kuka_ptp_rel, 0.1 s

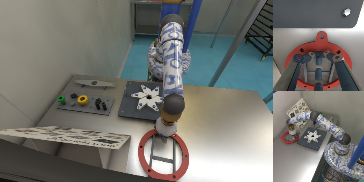R joints 4 56 10 67 -9 58 -55, 650 16 28, 0 1 -100, 48 88 1, 4, tips 0 -10 147, 9 5 146, -9 5 147. Torso joints 559. Base. Camera 920 -62 620, -67 -12 -73, -17 99 -1

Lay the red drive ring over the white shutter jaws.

PTP_REL {A1 -0.11, A2 -0.21, A3 0.07, A4 -1.08, A5 0.07, A6 1.31, A7 -0.02}
GRIP(26.2)
SET_thumb({thumb_x 0.0, thumb_y -7.1, thumb_z 0.0})
SET_index({index_x 6.0, index_y 4.0, index_z 0.0})
SET_middle({middle_x -5.0, middle_y 3.0, middle_z 0.0})
